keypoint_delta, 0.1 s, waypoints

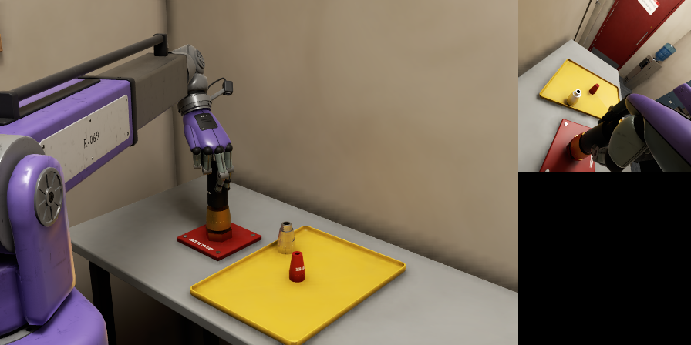R -85 554 1282, 0 100 0, 46 0 -89, 30, tips 14 23 122, 24 67 123, 6 69 123, -8 28 64, -17 31 56. Base. Camera 1483, 0 39 92, 100 1 0

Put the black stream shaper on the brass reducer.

R500502500506500487493500513t501506499i500496499m500497499r500500499l501500501 B501500500
